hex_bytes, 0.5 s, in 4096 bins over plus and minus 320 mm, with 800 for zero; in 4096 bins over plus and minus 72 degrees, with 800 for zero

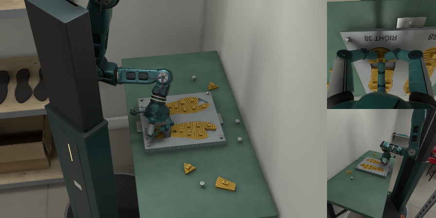R -25 1300 1197, 1 100 0, 40 -1 92, 16, tips 0 -19 136, 14 8 136, -12 7 136. Base. Camera 1339, 0 70 71, 100 0 0

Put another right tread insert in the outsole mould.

80A7F58278008017F1FDC800800800800806800800800800800800800
